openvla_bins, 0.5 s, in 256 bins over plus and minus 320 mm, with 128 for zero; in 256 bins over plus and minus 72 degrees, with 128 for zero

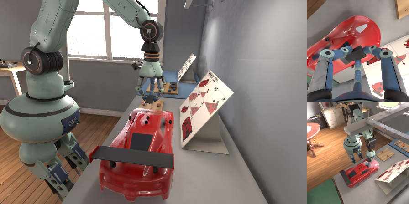R -12 -22 660, -3 92 39, 93 -12 36, 31, tips 0 -24 146, 19 11 145, -21 12 145. Base. Camera 432, 4 -92 -38

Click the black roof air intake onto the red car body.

127 135 83 127 128 128 29 128 128 128 128 128 128 128 128 128 128 128 128
